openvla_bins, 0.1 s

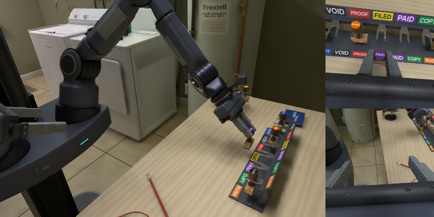R -255 24 485, 62 3 79, 76 23 -60, 110. L 270 71 688, 62 78 -5, -59 43 -69, 22. Camera 512, -6 -87 -49

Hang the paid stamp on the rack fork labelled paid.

128 128 128 128 128 128 255 125 134 118 128 128 128 0
